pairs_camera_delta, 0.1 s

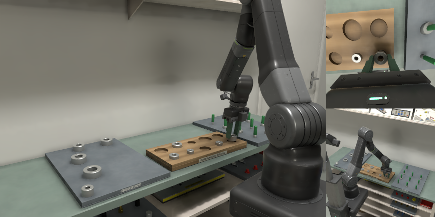R 298 111 1127, -8 94 33, 81 -13 56, 39. Base. Camera 420, 0 -97 -23

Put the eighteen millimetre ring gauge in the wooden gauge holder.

position x=+0 y=+5 z=+1 rotation rx=+0.1 ry=+0.0 rz=+0.0 grip=-13 | base forward=+0 left=+0 turn_left=+0.0
